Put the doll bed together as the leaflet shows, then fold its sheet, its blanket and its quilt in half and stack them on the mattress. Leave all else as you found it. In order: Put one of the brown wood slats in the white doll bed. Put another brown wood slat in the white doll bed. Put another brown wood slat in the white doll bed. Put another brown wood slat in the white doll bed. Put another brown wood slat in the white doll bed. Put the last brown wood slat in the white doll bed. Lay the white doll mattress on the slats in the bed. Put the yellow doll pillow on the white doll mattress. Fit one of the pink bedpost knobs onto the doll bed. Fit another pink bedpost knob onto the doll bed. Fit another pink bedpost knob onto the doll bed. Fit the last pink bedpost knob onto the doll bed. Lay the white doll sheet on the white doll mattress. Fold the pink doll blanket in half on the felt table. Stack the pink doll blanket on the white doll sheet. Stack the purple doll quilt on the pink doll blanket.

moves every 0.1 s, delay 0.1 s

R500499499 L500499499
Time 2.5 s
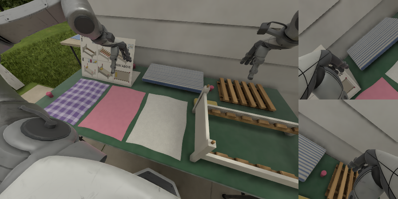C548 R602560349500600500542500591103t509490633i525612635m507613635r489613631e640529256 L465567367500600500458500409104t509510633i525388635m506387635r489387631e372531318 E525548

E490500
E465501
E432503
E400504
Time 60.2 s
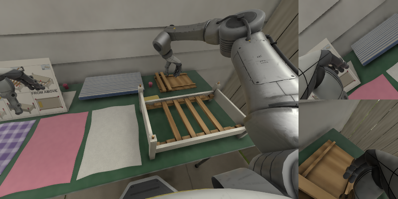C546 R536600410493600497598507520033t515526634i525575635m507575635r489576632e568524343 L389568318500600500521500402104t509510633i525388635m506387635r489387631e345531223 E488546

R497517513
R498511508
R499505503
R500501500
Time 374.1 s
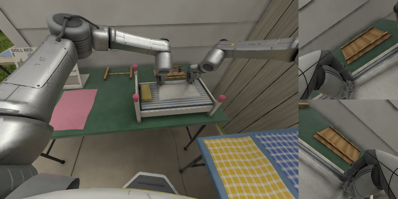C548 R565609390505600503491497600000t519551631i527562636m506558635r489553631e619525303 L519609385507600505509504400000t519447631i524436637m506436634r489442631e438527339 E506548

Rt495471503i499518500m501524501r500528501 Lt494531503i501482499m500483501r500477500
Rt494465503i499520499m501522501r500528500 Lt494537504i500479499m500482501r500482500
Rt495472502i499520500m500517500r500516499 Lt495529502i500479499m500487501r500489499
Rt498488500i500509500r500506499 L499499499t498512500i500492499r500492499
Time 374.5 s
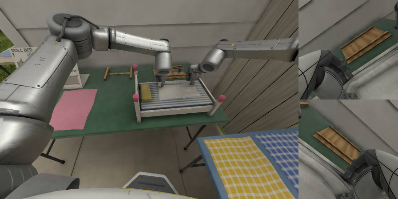C548 R566610390505600503491497600042t514522634i525580636m507580636r489584632e619525303 L519609385506600504509504400043t514478634i525418636m506419635r488421632e438527339 E506548

Rt500497500i500503500 Li500499500
Rm500501500 Lr500496500
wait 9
R499498499 L499498499
R499496499 L499497499
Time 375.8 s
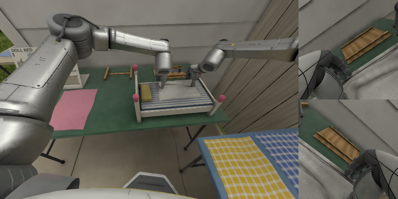C548 R566609390505600503491497600054t513516634i525586636m506586635r488586632e619525303 L519609385506600504509504400054t513484634i525414636m506415636r488414631e438527339 E506548

R499495499 L499495499
R499495499 L499494499
R499493499 L499493499
R499491499 L499491499
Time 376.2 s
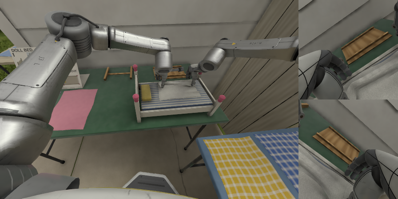C548 R566608390505600503491497600054t513516634i525586636m506586635r488586632e619525303 L519608385506600504509504400054t513484634i525414636m506415636r488414631e438526339 E506548

R499489498 L499489499
R499486497 L499486498
R499484496 L499484496
R499482494 L499483493
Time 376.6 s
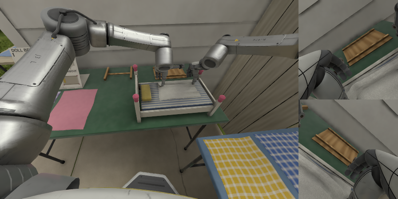C548 R566605390505600503491497600054t513516634i525586636m506586635r488586632e620522302 L519604385506600504509504400054t513484634i525414636m506415636r488414631e437524338 E506548

R499481490 L500482490
R500481486 L500481486
R501481483 L501481483
R501481480 L501481480
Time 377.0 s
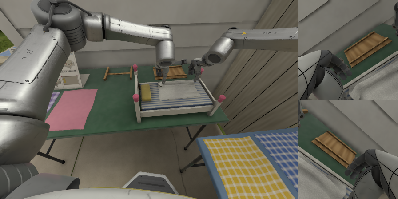C548 R566597387505600504491497600054t513516634i525586636m506586635r488586632e622518298 L519597382506600505509504400054t513484634i525414636m506415636r488414631e436519337 E506548

R501482478 L501483477
R501484477e507488486 L501485477
R501487476 L502487477
R501489479 L502489479
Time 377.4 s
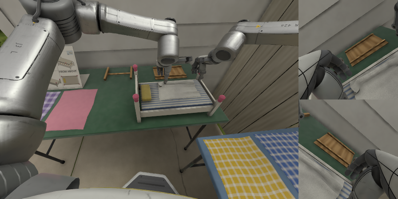C548 R567589377505600504491496600054t513516634i525586636m506586635r488586632e626513291 L520589372507600505509504400054t513484634i525414636m506415636r488414631e435513336 E506548

R501491482 L501492481
R500493486 L500495486
R499496490 L500496491
R499498494 L500497494
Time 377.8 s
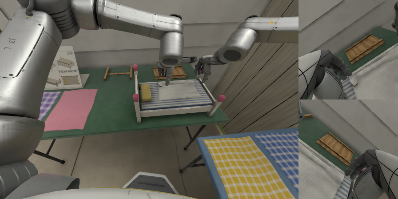C548 R568585370505600504491496600054t513516634i525586636m506586635r488586632e629510286 L521585365506600505509504400054t513484634i525414636m506415636r488414631e436510335 E506548

hold
hold
hold
B499503500
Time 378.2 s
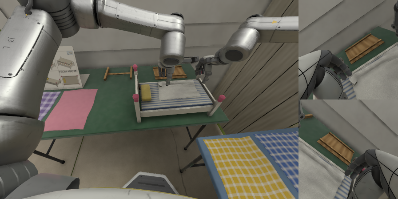C548 R568585368505600504491497600054t513516634i525586636m506586635r488586632e630510285 L521585363506600505509504400054t513484634i525414636m506415636r488414631e437509334 E506548

B498510500
B497518501
B495527501
B493536502
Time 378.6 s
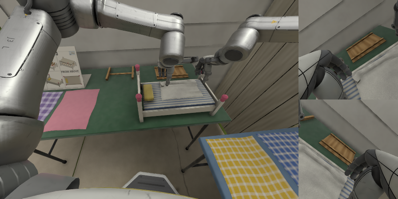C548 R567585368505600503491497600054t513516634i525586636m506586635r488586632e630510285 L520585363506600504509504400054t513484634i525414636m506415636r488414631e437509334 E506548

B492544502
B491550502
B489556502
B488560503
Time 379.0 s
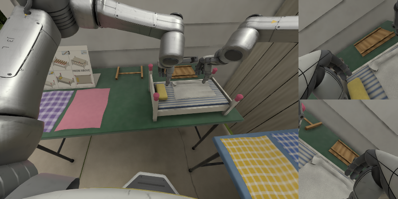C548 R567585368505600503491497600054t513516634i525586636m506586635r488586632e629510285 L520585363506600504509504400054t513484634i525414636m506415636r488414631e436509334 E506548

B488564503
B487566503
B487567503
B487567503
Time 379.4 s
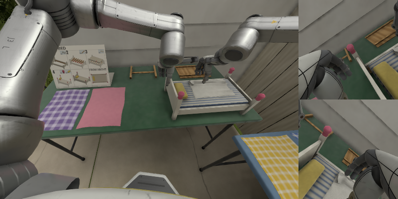C548 R568585368505600503491497600054t513516634i525586636m506586635r488586632e629510285 L521585363506600504509504400054t513484634i525414636m506415636r488414631e436509334 E506548

B487566502
B488564502
B489560503
B490555503
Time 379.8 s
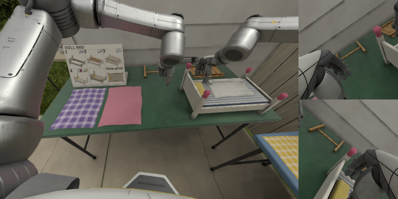C548 R568585368505600503491497600054t513516634i525586636m506586635r488586632e634510285 L521585363506600504509504400054t513484634i525414636m506415636r488414631e440509335 E506548

B491549502
B492542502
B493534502
B495526501
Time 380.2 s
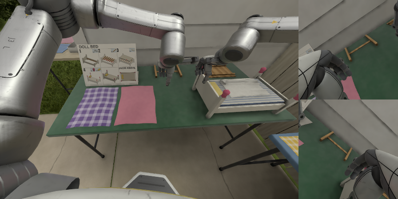C548 R568585368506600503491497600054t513516634i525586636m506586635r488586632e633510285 L521585363507600504509504400054t513484634i525414636m506415636r488414631e439509334 E506548

B497517500
B498509500
hold
hold
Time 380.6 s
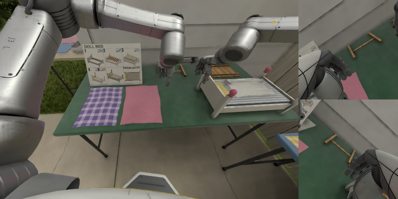C548 R568585368506600503491497600054t513516634i525586636m506586635r488586632e631510285 L521585363507600504509504400054t513484634i525414636m506415636r488414631e437509334 E506548

hold
hold
hold
R491501500t500502500i500498500m500498500r500499500 L490501500t500499500i500501500m500501500r500501500
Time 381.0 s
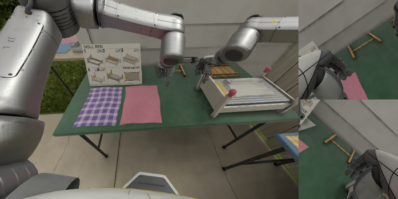C548 R568585368505600503491497600054t513516634i525586636m506586635r488586632e630510285 L521585363506600504509504400054t513484634i525414636m506415636r488414631e437509334 E506548

R483504500t500505500i500497500m500499500 L483504501t500494500i500503500m500502500
R475507501500501499500t500501500i500499500m500499500 L474507502t500498500i500502500m500501500
R469509501m500499500r500499500 L468508502500501500500
R463511502t500499500 L462510503
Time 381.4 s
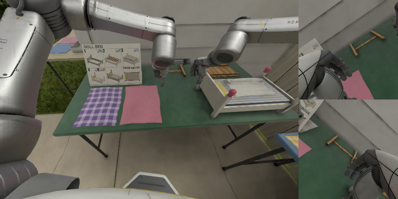C548 R560587369506600503492497600050t513518634i525584636m506585635r488585632e626510290 L513587364506600505508504400049t513481634i525416636m506416636r488415631e430510334 E506548

R460512502500501499500 L459511503500501500500
R459512502 L458511503
R459513502501501500500e467504529 L457512503499501501500
R461515502501501500500 L459513503
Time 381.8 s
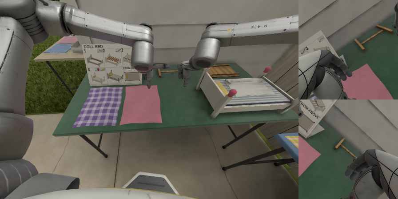C548 R544593370507600503493498600050t513518634i525584636m506584635r489585632e615512302 L495592366506600504507504400050t513482634i525416636m506416636r488415631e414512331 E506548

R463516502 L461514503
R466519501 L463517503500501500500
R469522501501501500500 L467520503
R471524501 L470523503e479511492
